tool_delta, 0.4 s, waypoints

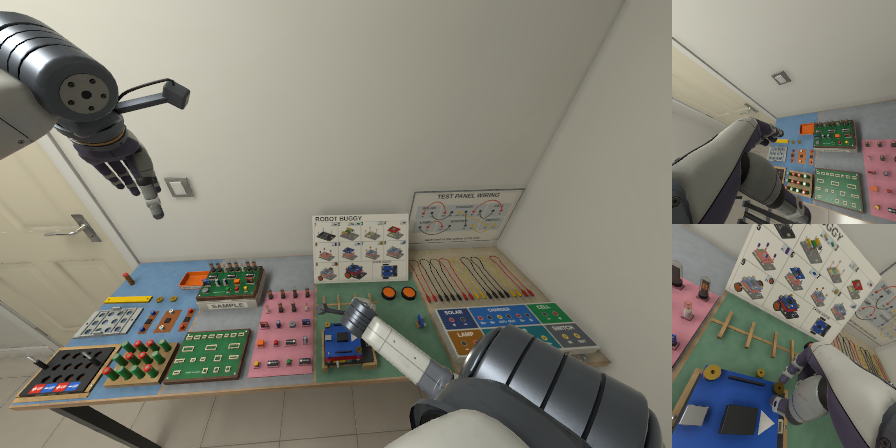R 66 695 424, 1 100 0, 24 -1 97, 9, tips 16 30 124, 15 63 125, 6 44 64, -10 42 58, -22 41 53. L -335 198 365, 0 100 0, 61 0 -80, 96, tips 15 12 123, 21 -106 124, 4 -106 125, -13 -107 122, -28 -104 102. Base. Camera 788, 0 57 82, 100 0 0

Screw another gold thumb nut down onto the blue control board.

R502500500500500392496t499505500i500496500m500500509r500498508l501498507 L499498501500500500500 B500500500
